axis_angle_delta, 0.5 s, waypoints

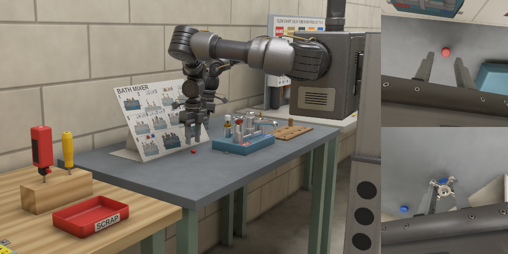R 664 -177 859, 8 9 -99, -77 63 0, 31. L 536 123 874, 1 0 -100, -24 -97 0, 39. Base. Camera -346 1535 1304, 52 -82 -22, -84 -54 1

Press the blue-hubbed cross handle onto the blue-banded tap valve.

right position: -6.0 0.1 5.8; rotation: 0.00 -0.02 1.00 19.6; gripper: 2.1
left position: -0.1 0.0 0.0
base: 0.0 0.0 0.0
